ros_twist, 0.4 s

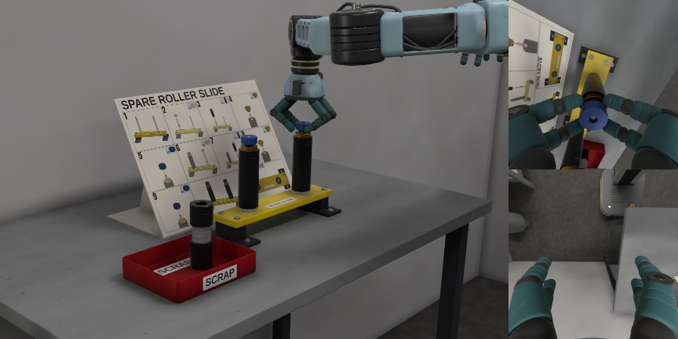R 367 -300 316, 0 0 -100, 0 100 0, 112, tips 19 -66 131, 19 66 131, -19 66 131, -19 -66 131. L 504 261 182, 0 0 -100, -96 -27 0, 22, tips 19 19 109, 19 -19 109, -19 -19 109, -19 19 109. Base. Camera -435 1472 523, 64 -72 -27, -74 -67 2

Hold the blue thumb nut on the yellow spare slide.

right_twist: {linear: {x: 0.000, y: 0.000, z: 0.000}, angular: {x: 0.00, y: 0.00, z: 0.00}}
right_gripper: {position: 0.112}
right_thumb: {thumb_x: 0.000, thumb_y: 0.000, thumb_z: 0.000}
right_index: {index_x: 0.000, index_y: 0.000, index_z: 0.000}
right_middle: {middle_x: 0.000, middle_y: 0.000, middle_z: 0.000}
right_ring: {ring_x: 0.000, ring_y: 0.000, ring_z: 0.000}
left_twist: {linear: {x: -0.001, y: 0.000, z: 0.002}, angular: {x: 0.00, y: 0.01, z: 2.24}}
left_gripper: {position: 0.022}
left_thumb: {thumb_x: 0.000, thumb_y: 0.000, thumb_z: 0.000}
left_index: {index_x: 0.000, index_y: 0.000, index_z: 0.000}
left_middle: {middle_x: 0.000, middle_y: 0.000, middle_z: 0.000}
left_ring: {ring_x: 0.000, ring_y: 0.000, ring_z: 0.000}
cmd_vel: {linear: {x: 0.000, y: 0.000}, angular: {z: 0.000}}
